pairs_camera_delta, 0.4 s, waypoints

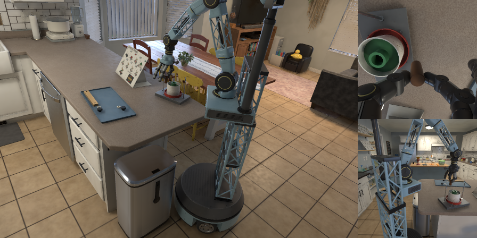R -100 -341 1876, -14 85 50, -67 29 -68, 18, tips 0 -23 175, 30 96 176, 0 19 178, -30 97 176. Base. Camera 923, 10 -85 -52

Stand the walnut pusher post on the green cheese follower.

position x=+63 y=-34 z=+56 rotation rx=+0.1 ry=+1.5 rz=-0.1 grip=-15 thumb thumb_x=+0 thumb_y=+13 thumb_z=-5 index index_x=+0 index_y=+0 index_z=+0 middle middle_x=+0 middle_y=-21 middle_z=-8 ring ring_x=+0 ring_y=+0 ring_z=+0 | base forward=+0 left=+0 turn_left=+0.0
